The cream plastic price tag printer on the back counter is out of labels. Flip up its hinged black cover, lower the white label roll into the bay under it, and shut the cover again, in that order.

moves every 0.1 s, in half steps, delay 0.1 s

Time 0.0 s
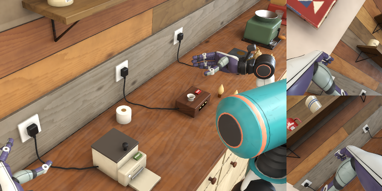C536 R556643500406522474474505597093t515490622i521603619m504605623r487605619l472601598e628709467 L430646390531513594589531466093t515510622i521397619m504395623r487394619l472399598e490710324

hold
Rm500499500
Ri498500500m500485501r500493502l500498501
Ri496500500m500461494r500464501l501481507
Ri495500500m501442477r501442485l504457503
Rm502448466r503438464l509439482
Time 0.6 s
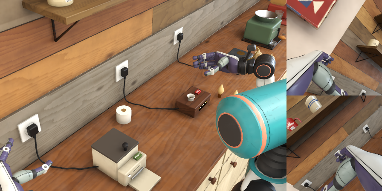C536 R556643500406522474474505597086t515490622i519603619m504579622r487584623l472591603e628709467 L430646390532513594589531466093t515510622i521397619m504395623r487394619l472398598e490710324

Rm502469470r504460461l509451468
Ri499500500m501488483r503483471l507473470
Rm501497493r501497489l503492483
Rm500499497r500499494
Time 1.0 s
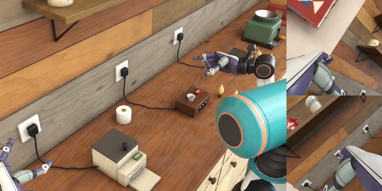C536 R556643500406522474474505597065t515490622i516603619m506537589r491532582l481534575e628709467 L430646390532513594589531466093t515510622i521397619m504395623r487394619l472399598e490710324

R492506495506496496500t500504500i500497501r500499497l501499497
R477516486515490489500t500508500i500494502
R460524475527484482500t500510500i499491503
R445532466536478477500t500511500i499490503
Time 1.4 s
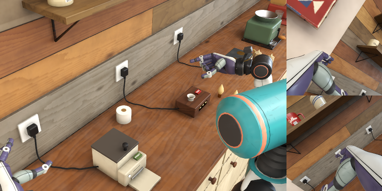C536 R553646498409529471469499595057t515495622i516599620m506537587r491532579l481532571e629709467 L430646390532513594589531466093t515510622i521397619m504395623r487394619l472398598e490710324

R438534457544472474500t500511500i500489502
R440532451548470474500t500511500i500489502
R441528447548468474500t500510500i500489501
R445526442548466476500t500507500i500491501 L502498498
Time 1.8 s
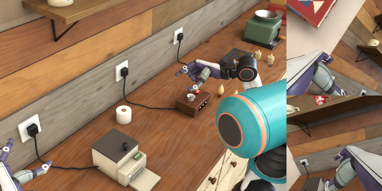C536 R540654489425557468448477582038t515508622i515586623m506536587r491531579l481532571e630705471 L430646390531513594589531466093t515510622i521397619m504395623r487394619l472399598e490710324

R449522440550466478500t500506500i500494500e487462535
R451520438551466480500t500504500i500495500
R453518438551464480500t500505500i500498500
R457516437549462482500t500506500i500497500
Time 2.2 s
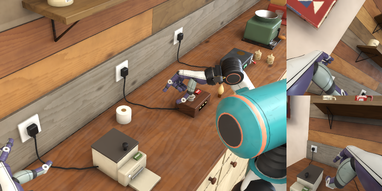C536 R528661476445580477424463553026t515516622i515578623m506536587r491531579l481532571e628696479 L430646390531513594589531466093t515510622i521397619m504395623r487394619l472398598e490710324

R459516439549462484500t500497500
R459520439549462486500t501506498i501487499m500499498r500499497l501500498e440476521
R459524441549462488500t500497500i499498500m500500501r500500499l501500500e433486514
R457528445549462488500t500502500i499499500m500500501e433488510 L500500500
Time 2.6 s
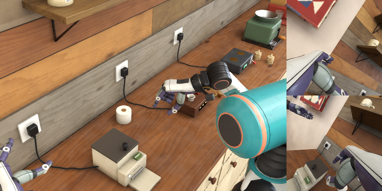C536 R519666463460592497409461514019t515519622i516570623m506536586r491531577l482532570e618688486 L430646390531513594589531466093t515510622i521397619m504395623r487394619l472398598e490710324

R456536451549460488500i499502500e434492503
R454542456549460490500t501513497i502488498m500499498r500499498l501500499
R451552462550460492500t500503500i500501500m500500499r500499500l500501501
R447562468550460492500r500500501
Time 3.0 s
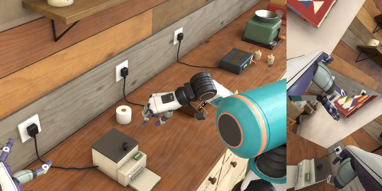C536 R509675454467592522408473472012t516524621i516566622m506536586r491531577l482532570e603686487 L430646390531513594589531466093t515510622i521397619m504395623r487394619l472399598e490710324

R448566474546462492500m500501501r500500501
R452566480540464493500
R461556487532472495500r500500499
R473540492524480498500
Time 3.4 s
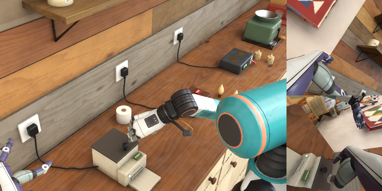C536 R498689450464583541419494441018t515522622i515573623m506537587r491531579l481533571e594688485 L430646390531513594589531466093t515510622i521397619m504395623r487394619l472399598e490710324

R486522495514488499500
hold
R500500500
hold
hold
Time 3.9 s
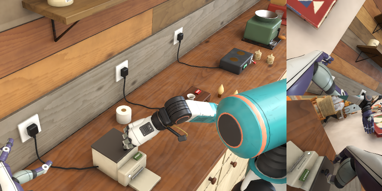C536 R494694449461580546424500435018t515522622i515573623m506537587r491531578l481533571e591689484 L430646390532513594589531466093t515510622i521397619m504395623r487394619l472399598e490710324

R497510506
R489526515
R484536521
R482538524t500501500i500499500
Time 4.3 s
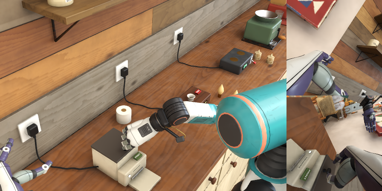C536 R493698451461580546424500435018t515522622i515573623m506537587r491531578l481533571e593690484 L430646390532513594589531466093t515510622i521397619m504395623r487394619l472398598e490710324

R484534519t500504500i500496500
R489526515t500508500i500492500
R493514509t500510500i501490499
Rt500511500i501494499
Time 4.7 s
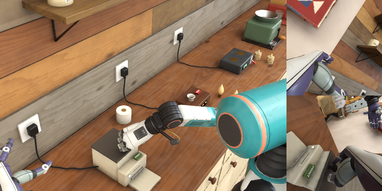C536 R490704456461580546424500435010t515527622i515567623m506537587r491531578l481533571e594692483 L430646390532513594589531466093t515510622i521397619m504395623r487394619l472399598e490710324

R500500500t500504500i501496500
Rt500504500i499504501
Rt500501499i499502500m500499500l501500500
Rt500508497i500494499m500498497r500499497l501499498
R498486502500498496500t501514495i502485497m500498496r500499496l502499496
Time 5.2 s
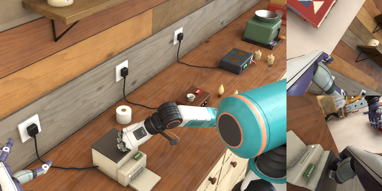C536 R489705456461580546424500435001t515535622i515566623m506537587r491531578l482533571e594692483 L430646390532513594589531466093t515510622i521397619m504395623r487394619l472399598e490710324

R492466505497496488500m500498496r500499496
R481444514492494481500t501509497i501491498m500498496r500499496l502499496
R470430523490492477500m501498496r500499496l502499496
R458426532488490475500i501495499m501499496r500499496
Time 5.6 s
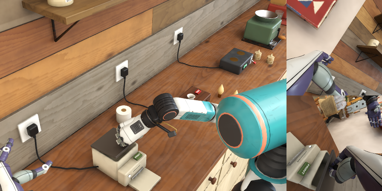C536 R487698457467584542426504433000t516538621i516559622m506534582r492530575l483531566e588687484 L430646390531513594589531466093t515510622i521397619m504395623r487394619l472398598e490710324

R451432538486488475500t500506497i501496499m501499496r500499496l501499496
R443442543484488475500t499504498i500498499m500499496r500499496l501499496
R436454549480490478500t499502499i500499500m500499496r500499496l500500497
R436468549480492482500m500499496r500499496
